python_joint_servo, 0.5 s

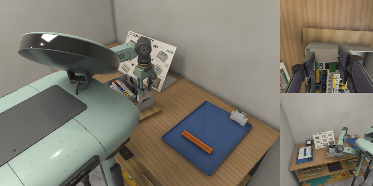R joints -82 109 56 121 56 106 54, 544 85 178, 1 -1 -100, -97 24 -1, 44. Torso joints 569. Base. Camera -88 -453 829, 57 53 -63, 65 -76 -4
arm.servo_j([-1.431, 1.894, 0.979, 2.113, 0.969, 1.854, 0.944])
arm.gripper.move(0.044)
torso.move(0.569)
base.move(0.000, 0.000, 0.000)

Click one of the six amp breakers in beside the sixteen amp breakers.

arm.servo_j([-1.690, 1.871, 1.066, 2.192, 1.021, 1.774, 1.222])
arm.gripper.move(0.035)
